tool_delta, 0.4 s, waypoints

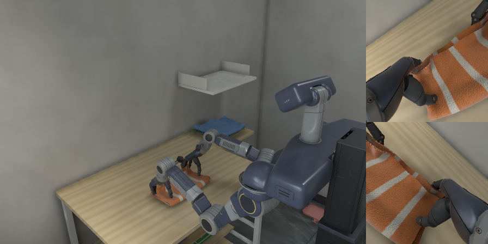R 23 903 1411, 3 98 -22, -89 12 45, 69, tips 15 6 125, 21 87 125, 5 94 124, -12 88 121, -27 86 110. L -112 904 1238, 23 97 3, 67 -14 -73, 69, tips 15 -6 124, 21 -87 125, 4 -94 124, -11 -96 119, -27 -86 110. Base. Camera 1735, -1 39 92, 100 3 0

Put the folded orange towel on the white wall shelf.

R501506499494499499487t501512500i500493500m499496501r500496500l500500499 L501494499505498501495t500496500i500502500m500502502r498512503l500500499 B500500500
